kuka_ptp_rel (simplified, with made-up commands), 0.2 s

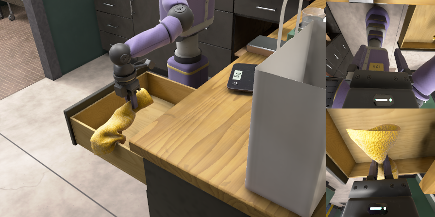R joints 74 22 105 79 -74 -85 -21, 206 -475 860, -1 9 -100, 99 11 0, 13. L joints 110 11 -71 114 114 -103 109, 226 -28 1120, 0 0 -100, 0 -100 0, 68. Torso joints 384. Camera 975 -1021 1478, -62 54 -57, 69 72 -7

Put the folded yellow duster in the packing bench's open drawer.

R: PTP_REL {A1 -1.70, A2 -4.17, A3 3.24, A4 4.17, A5 1.61, A6 0.61, A7 -1.05}
R: GRIP(7.1)
